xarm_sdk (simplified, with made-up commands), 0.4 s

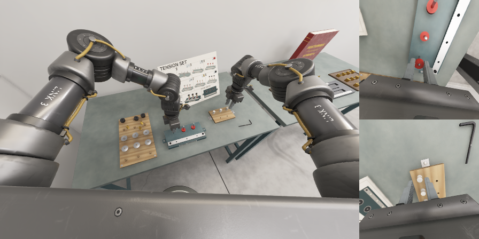R 676 -308 58, 0 0 -100, -94 -33 0, 29. L 473 49 73, 1 0 -100, -94 -33 0, 21. Base. Camera 121 2 644, 59 2 -81, 3 -100 0
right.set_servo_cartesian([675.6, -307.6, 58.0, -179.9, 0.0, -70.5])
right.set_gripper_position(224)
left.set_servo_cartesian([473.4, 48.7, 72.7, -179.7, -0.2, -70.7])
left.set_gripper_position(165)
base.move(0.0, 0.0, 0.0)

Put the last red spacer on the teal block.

right.set_servo_cartesian([676.7, -307.6, 56.9, -180.0, 0.0, -70.5])
left.set_servo_cartesian([470.6, 49.5, 67.5, -179.9, -0.1, -70.8])
left.set_gripper_position(0)
